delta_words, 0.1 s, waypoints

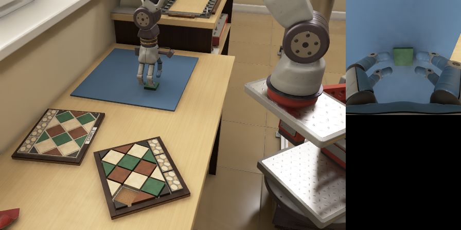R -85 637 1094, 1 100 0, -25 0 -97, 48, tips 19 -32 130, 18 32 130, -18 32 130, -18 -32 130. Base. Camera 670, 0 59 81, 100 0 0

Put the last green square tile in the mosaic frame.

R down 9 tipaway 0 close 1t500499500i500500501m500500500r500500500 B500500500
